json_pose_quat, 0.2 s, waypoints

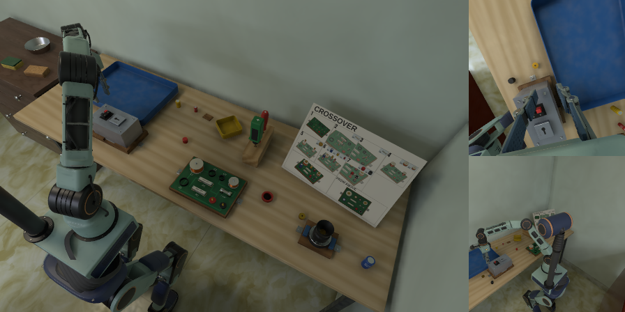R 472 366 165, 1 4 -100, 100 -10 0, 48. Base. Camera -121 -591 1010, 54 27 -80, 46 -89 1
{"arm": {"position": [0.472, 0.366, 0.165], "rotation": [0.014, -0.741, -0.672, -0.016], "gripper": 0.048}, "base": [0.000, 0.000, 0.000]}

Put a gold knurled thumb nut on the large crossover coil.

{"arm": {"position": [0.465, 0.410, 0.137], "rotation": [0.006, -0.692, -0.722, -0.011]}}
